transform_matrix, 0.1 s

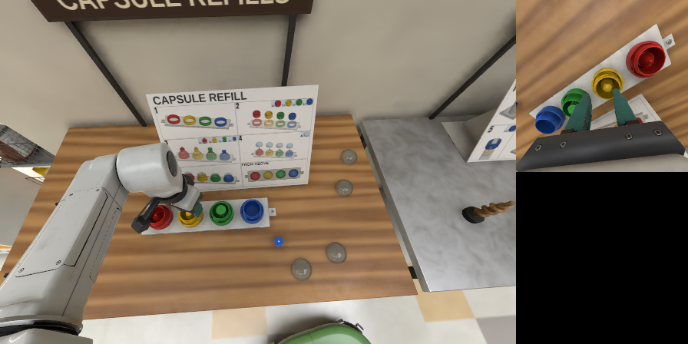R 716 310 81, 0 0 -100, 57 82 0, 40. Base. Head -15 62. Camera 504 179 607, 45 -12 -88, -26 -97 0
matrix: -0.819 0.574 -0.001 0.716 0.574 0.819 0.003 0.310 0.002 0.002 -1.000 0.081; gripper: 0.040
base: 0.000 0.000 0.000
head: -0.262 1.081

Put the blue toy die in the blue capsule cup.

matrix: -0.891 0.455 -0.001 0.711 0.455 0.891 0.003 0.281 0.002 0.002 -1.000 0.087; gripper: 0.000
head: -0.262 1.079
